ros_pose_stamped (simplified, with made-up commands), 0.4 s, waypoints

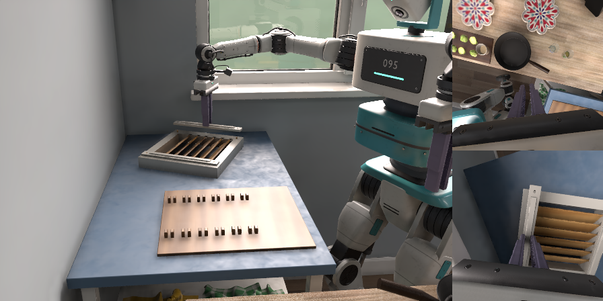R 422 -574 94, 0 1 -100, 73 68 0, 15. L 360 329 222, 0 0 -100, 100 -1 0, 13. Base. Camera 1040 758 572, -43 -82 -38, -89 46 0
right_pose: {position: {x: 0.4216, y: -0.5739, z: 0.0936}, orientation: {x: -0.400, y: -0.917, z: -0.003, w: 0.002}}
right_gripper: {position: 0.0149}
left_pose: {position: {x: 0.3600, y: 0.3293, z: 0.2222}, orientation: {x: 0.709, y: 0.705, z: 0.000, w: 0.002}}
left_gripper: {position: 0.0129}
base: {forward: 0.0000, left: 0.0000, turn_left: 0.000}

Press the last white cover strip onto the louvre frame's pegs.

right_pose: {position: {x: 0.4222, y: -0.5797, z: 0.0740}, orientation: {x: -0.398, y: -0.918, z: 0.000, w: 0.000}}
right_gripper: {position: 0.0000}
left_pose: {position: {x: 0.3603, y: 0.3295, z: 0.2220}, orientation: {x: 0.709, y: 0.705, z: 0.000, w: 0.002}}
